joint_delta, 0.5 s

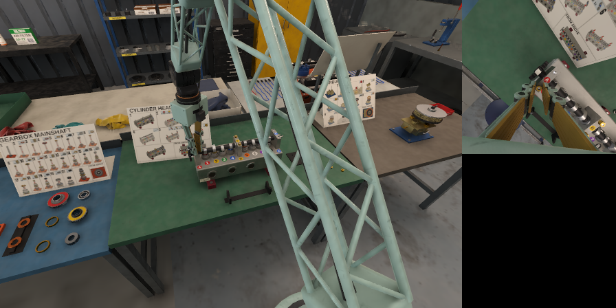R joints -11 37 106 0 37 152, 760 148 1014, 0 0 -100, 63 -78 0, 19. Torso joints 186. Base. Head -16 43. Camera 60 187 1621, 70 -20 -68, -27 -96 0

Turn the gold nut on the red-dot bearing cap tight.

R500500500498501255501 B500500500
